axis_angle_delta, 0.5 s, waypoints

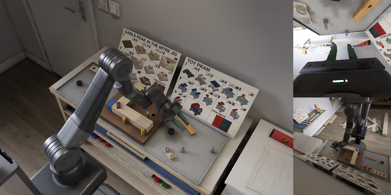R 555 -311 132, -1 -85 -53, 100 -1 0, 33. Base. Camera -173 -611 1226, 53 39 -75, 59 -80 0

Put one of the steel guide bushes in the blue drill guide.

position: 2.6 -15.8 -5.2; rotation: -1.00 -0.02 0.06 4.6
base: 0.0 0.0 0.0
